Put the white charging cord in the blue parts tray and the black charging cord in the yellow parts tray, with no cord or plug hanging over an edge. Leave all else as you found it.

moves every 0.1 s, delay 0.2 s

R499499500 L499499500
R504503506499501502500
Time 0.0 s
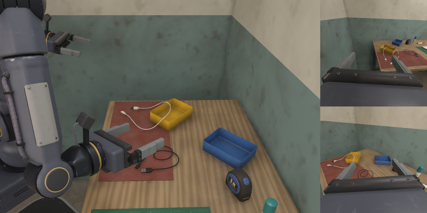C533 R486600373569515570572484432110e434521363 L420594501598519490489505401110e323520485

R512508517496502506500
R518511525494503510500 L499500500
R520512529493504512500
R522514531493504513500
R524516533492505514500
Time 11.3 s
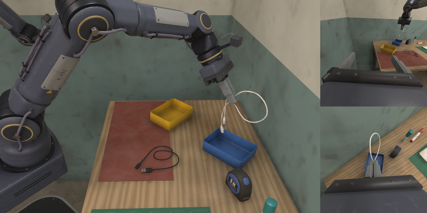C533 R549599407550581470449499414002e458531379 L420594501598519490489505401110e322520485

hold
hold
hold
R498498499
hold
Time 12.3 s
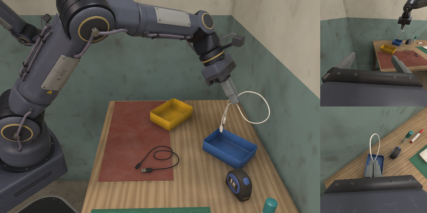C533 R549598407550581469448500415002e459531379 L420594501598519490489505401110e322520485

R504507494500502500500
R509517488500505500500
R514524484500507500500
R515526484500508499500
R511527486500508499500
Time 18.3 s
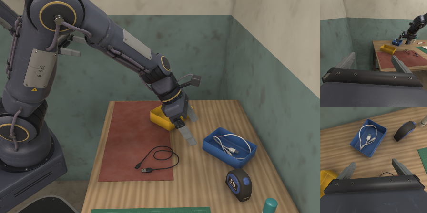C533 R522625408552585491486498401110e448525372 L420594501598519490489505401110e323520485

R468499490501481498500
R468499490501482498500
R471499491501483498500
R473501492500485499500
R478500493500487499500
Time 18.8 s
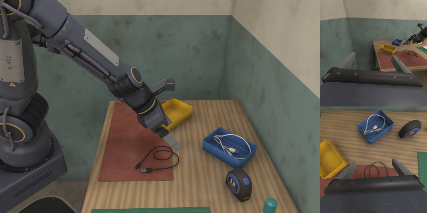C533 R506625403556582511520500402110e430518368 L420594501598519490489505401110e323520485

R485499495500491499500e487499493
R490499496501494499500e492501487
R491500497501494500500e493503483
R490500496500495500500e493504483
R492500497500496500500
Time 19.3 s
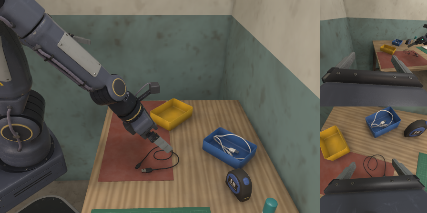C533 R496625400555580523540500408110e420516366 L420594501598519490489505401110e323520485

R495500499
hold
hold
hold
hold
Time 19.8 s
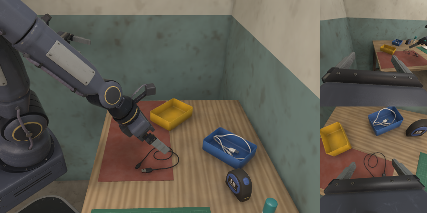C533 R494625399554580526543500410110e418517361 L420594501598519490489505401110e323520485

hold
hold
R500500499
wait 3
R504508502
R508518504
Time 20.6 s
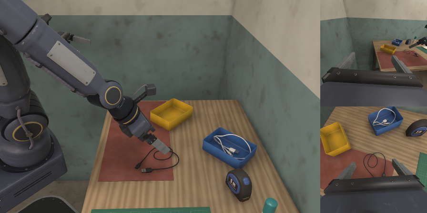C533 R494625399554580526543500410110e419517361 L420594501598519490489505401110e323520485

R511526505
R512526505e541507522
R510525504
R507522501
R503518502
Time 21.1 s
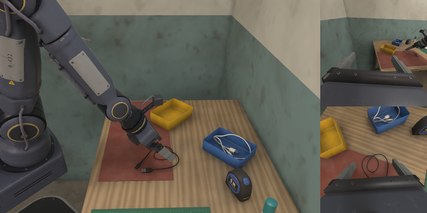C533 R499636401554580526543500410110e433518371 L420594501598519490489505401110e323520485

R502514501
R500509500
R500505499
R499502499
hold
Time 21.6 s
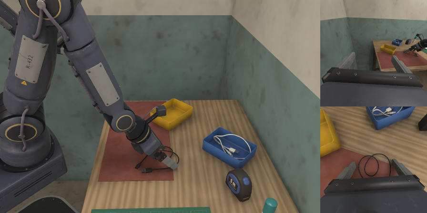C533 R501644402554580526543500410110e445522377 L420594501598519490489505401110e323520485

hold
R500501500499500500460
R500501500499500500460
R500501500500500500460
R500501499500500500460
R501501499499500500460
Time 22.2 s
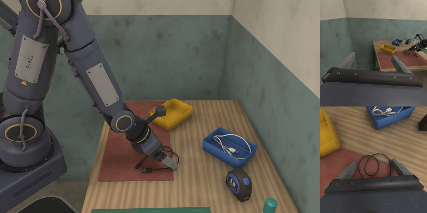C533 R500644402554580526544500410101e446523377 L420594501598519490489505401110e323520485

R499501501499500501490
R501501498500500500490
R501501497500500500490
R501501497500500500490
R501501498500501500490
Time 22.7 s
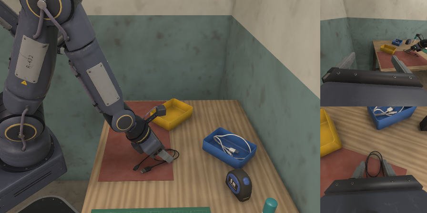C533 R500644403553580526544500410053e446523377 L420594502598519490489505401110e323520485

R499501501500500500460
R499501502500500500460
R501501499500500500490
R501501498500500500490
R501501499500500500491
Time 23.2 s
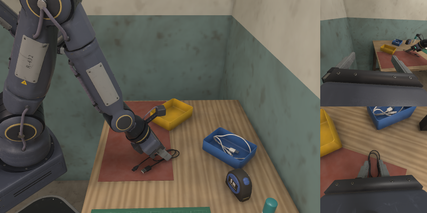C533 R500644402554580526544500410023e446523377 L420594502598519490489505401110e323520485

R501501499500500500491
R501501499500500500492
R500501500500500500495
hold
hold
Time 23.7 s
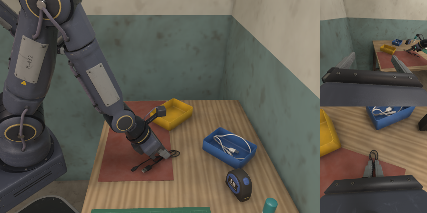C533 R501644402553580526544500410006e446523377 L420594501598519490489505401110e323520485

hold
hold
R501491501500500500490
R501481502
R500470503500499500500
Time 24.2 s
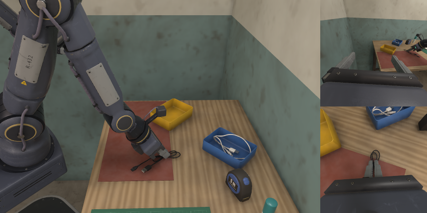C533 R501644402553580526543500410005e446523377 L420594501598519490489505401110e323520485

R499465504
R500470503
R501478503499500500500
R501483503
R500484503500499500500
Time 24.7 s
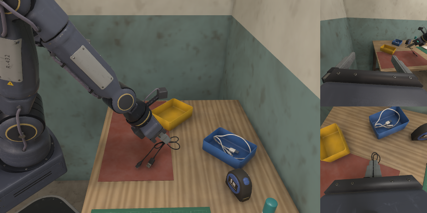C533 R501630404553581526544500410002e431518370 L420594501598519490489505401110e323520485

R499484503
R500480504
R501470508500498501500
R503461513
R504461520500498500500
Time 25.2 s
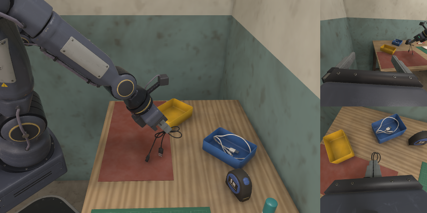C533 R502621406553581526545500411002e423517366 L420594501598519490489505401110e323520485

R505468526500498500500
R507477534500497501500
R509485540
R510491545499498501500
R510494547499498501500
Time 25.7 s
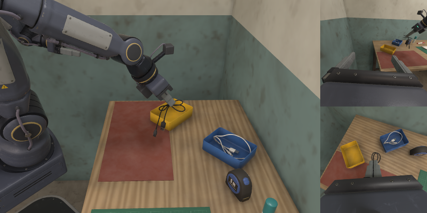C533 R504605417551582528548500413002e419517362 L420594501598519490489505401110e323520485

R510495549500497500500
R510496547500497500500
R509496545
R509496543500498500500
R508496536500498500500
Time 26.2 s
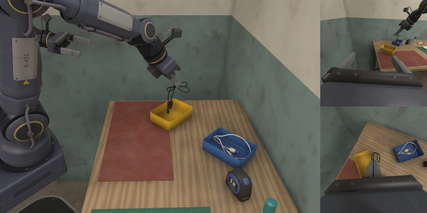C533 R509602441548583529552500415002e433518373 L420594501598519490489505401110e323520485

R506496530
R503498516500499500500
hold
hold
R499499499
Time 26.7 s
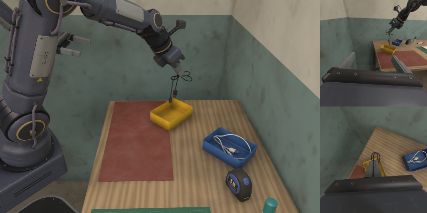C533 R513601458547583530554500416002e442520383 L420594501598519490489505401110e323519485

hold
hold
hold
hold
hold
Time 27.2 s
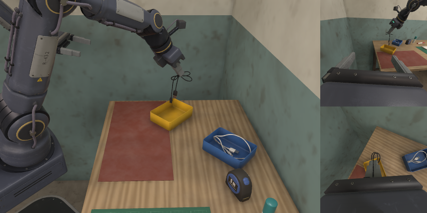C533 R513601458547583530554500416002e442520383 L420594501598519490489505401110e323519485

hold
R499511499
R499523499
R498534499
R497535499
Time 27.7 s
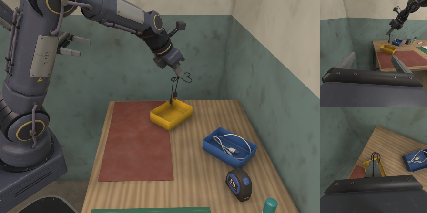C533 R513604458547583530554500416002e442520384 L420594501598519490489505401110e323519485

R493534496
R489531493
R486529491
R485527491
R488526493
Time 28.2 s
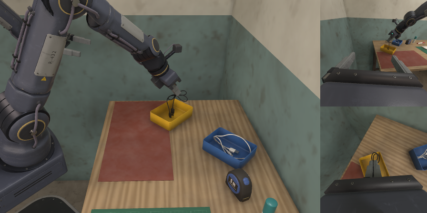C533 R511620457547583530554500416001e446522389 L420594501598519490489505401110e323519485

R494523496
R500521500
R504519502
R506516503
R505513503500500500500
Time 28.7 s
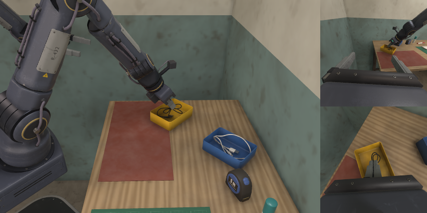C533 R507633454547583530554500416002e447524398 L420594501598519490489505401110e323519485

R503507502
hold
hold
hold
hold
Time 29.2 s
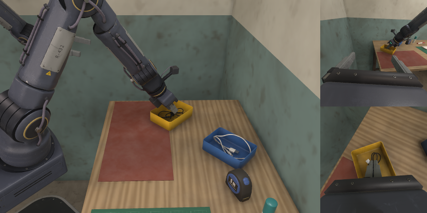C533 R509638456547583530554500416002e448526406 L420594501598519490489505401110e323519485

hold
hold
hold
hold
hold
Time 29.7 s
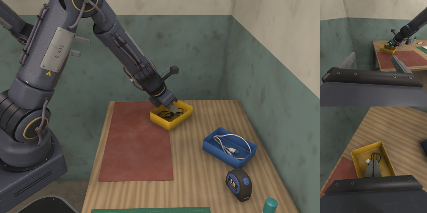C533 R509638456547583530554500416002e448526406 L420594501598519490489505401110e323519485

hold
hold
hold
hold
hold
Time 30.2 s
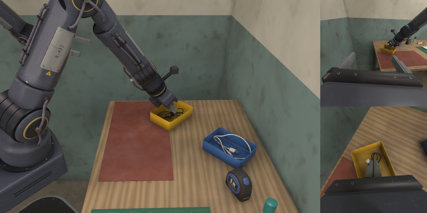C533 R509638456547583530554500416001e448526406 L420594501598519490489505401110e323519485

hold
hold
hold
hold
hold
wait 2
